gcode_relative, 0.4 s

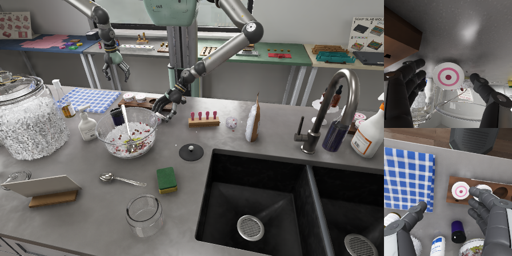R 398 -243 1057, 0 0 -100, -22 98 0, 78, tips 0 -50 145, 23 46 147, 0 46 147, -23 47 147. L 541 46 943, 56 -48 -67, 65 76 0, 83, tips 0 52 145, 23 -50 147, 0 -50 147, -23 -50 146. Base. Camera 1437 415 1597, -77 -18 -62, -21 98 -3

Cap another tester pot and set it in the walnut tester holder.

T1 G91 G1 X0.0 Y0.0 Z0.0 A0.0 B0.0 C0.0 S78.4
T2 G91 G1 X0.0 Y0.0 Z0.0 A0.0 B0.0 C0.0 S71.1
T2 M100 (thumb) 0.0 -6.4 0.0
T2 M100 (index) 0.0 6.2 0.0
T2 M100 (middle) 0.0 7.0 -0.4
T2 M100 (ring) 0.0 8.2 -0.6
